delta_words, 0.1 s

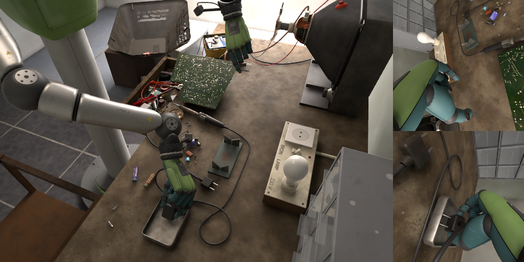R -96 665 333, -44 73 -51, 77 3 -63, 19, tips 15 23 124, 16 68 125, 6 45 64, -10 43 56, -22 42 51. L 121 513 790, 31 94 12, 5 -14 99, 43, tips 15 -7 124, 15 -87 126, 6 -44 74, -10 -40 66, -21 -39 60. Camera 1451, -3 73 68, 100 4 0

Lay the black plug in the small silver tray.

R right 1 down 2 tipaway 0 close 15t502516496i502486495m500499503r500498503l500498504 L right 0 close 1t500500500i500500500m500500499r500500500l500500500
